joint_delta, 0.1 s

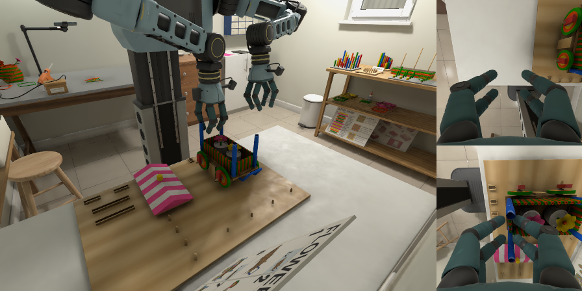R joints 91 19 -114 116 -102 68 -79, 329 -18 140, 2 0 -100, 100 -2 2, 12, tips 19 -14 131, 19 14 131, -19 14 131, -19 -14 131. L joints 61 69 -88 142 -125 80 -15, 325 200 161, 17 -1 -99, -1 -100 1, 38, tips 19 27 131, 19 -27 131, -19 -27 131, -19 27 131. Torso joints 798. Base. Camera 829 -360 429, -69 51 -51, 59 80 0

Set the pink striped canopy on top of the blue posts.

R554548550557565547551501t500499500i500501500m500500500r500499500 L500500500500500501500500t500499500i500500500m500501500r500500500 B500500500
